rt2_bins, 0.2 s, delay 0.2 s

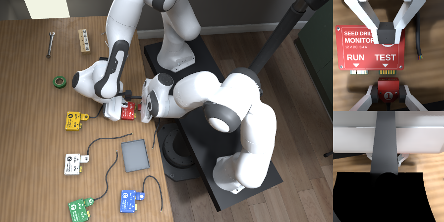R 413 -121 35, -66 29 -69, 39 92 0, 0. L 334 -88 17, 26 -11 -96, -40 -92 0, 31. Camera 624 466 1254, -28 -36 -89, -91 39 14

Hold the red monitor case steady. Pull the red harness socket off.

0 128 128 128 128 128 128 254 128 128 128 128 128 128 254
